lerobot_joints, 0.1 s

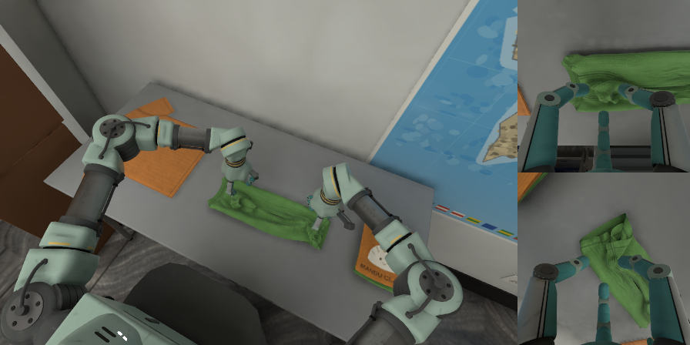R joints 95 32 -100 88 -118 97 86, 562 -178 95, 4 0 -100, -50 87 -2, 49, tips 0 -33 147, 28 17 146, -28 16 147. L joints 98 25 -104 89 -113 94 -24, 548 110 98, 5 0 -100, 51 -86 3, 50, tips 0 33 146, 28 -16 147, -29 -17 147. Torso joints 260. Base. Camera 160 -128 888, 49 21 -85, 43 -90 3
{"right_j1.pos": 94.9, "right_j2.pos": 32.3, "right_j3.pos": -100.2, "right_j4.pos": 88.2, "right_j5.pos": -117.6, "right_j6.pos": 97.4, "right_j7.pos": 86.0, "right_grip.pos": 35, "right_thumb_x.pos": 0.0, "right_thumb_y.pos": -32.9, "right_thumb_z.pos": 146.9, "right_index_x.pos": 28.1, "right_index_y.pos": 16.5, "right_index_z.pos": 146.5, "right_middle_x.pos": -28.2, "right_middle_y.pos": 16.4, "right_middle_z.pos": 146.5, "left_j1.pos": 97.6, "left_j2.pos": 24.6, "left_j3.pos": -103.6, "left_j4.pos": 89.4, "left_j5.pos": -113.4, "left_j6.pos": 93.6, "left_j7.pos": -23.8, "left_grip.pos": 35, "left_thumb_x.pos": 0.0, "left_thumb_y.pos": 32.8, "left_thumb_z.pos": 146.4, "left_index_x.pos": 28.3, "left_index_y.pos": -16.5, "left_index_z.pos": 146.7, "left_middle_x.pos": -28.7, "left_middle_y.pos": -16.7, "left_middle_z.pos": 146.7, "t1.pos": 259.8, "forward.pos": 0.0, "left.pos": 0.0, "turn_left.pos": 0.0}

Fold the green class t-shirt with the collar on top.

{"right_j1.pos": 95.3, "right_j2.pos": 33.5, "right_j3.pos": -100.4, "right_j4.pos": 90.3, "right_j5.pos": -116.3, "right_j6.pos": 99.2, "right_j7.pos": 85.8, "right_grip.pos": 35, "right_thumb_x.pos": 0.0, "right_thumb_y.pos": -32.9, "right_thumb_z.pos": 147.0, "right_index_x.pos": 28.6, "right_index_y.pos": 16.1, "right_index_z.pos": 146.6, "right_middle_x.pos": -28.3, "right_middle_y.pos": 16.6, "right_middle_z.pos": 146.7, "left_j1.pos": 98.1, "left_j2.pos": 26.9, "left_j3.pos": -103.3, "left_j4.pos": 96.6, "left_j5.pos": -112.8, "left_j6.pos": 95.1, "left_j7.pos": -19.9, "left_grip.pos": 35, "left_thumb_x.pos": 0.0, "left_thumb_y.pos": 33.0, "left_thumb_z.pos": 146.6, "left_index_x.pos": 28.6, "left_index_y.pos": -16.6, "left_index_z.pos": 146.9, "left_middle_x.pos": -28.5, "left_middle_y.pos": -16.8, "left_middle_z.pos": 146.7, "t1.pos": 259.8, "forward.pos": 0.0, "left.pos": 0.0, "turn_left.pos": 0.0}
